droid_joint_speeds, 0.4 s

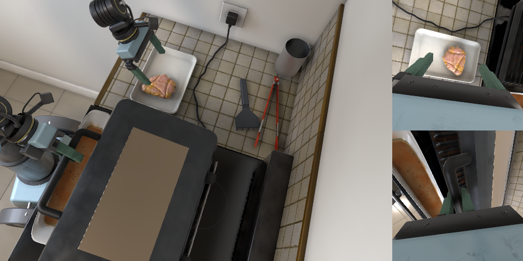R joints 40 37 -64 134 13 -109 -7, 398 -165 155, 62 -16 -76, 74 -20 65, 18. L joints 97 32 -125 96 58 -41 70, 559 147 118, 51 -14 -85, -27 -96 0, 110. Torso joints 451. Camera 646 -389 883, 6 40 -92, 100 4 8

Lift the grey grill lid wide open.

[-0.12, 0.02, -0.11, -0.11, -0.17, 0.18, 0.05, 0.99, 0.00, 0.00, 0.00, -0.01, 0.01, 0.00, -0.01, 0.00, -0.001]
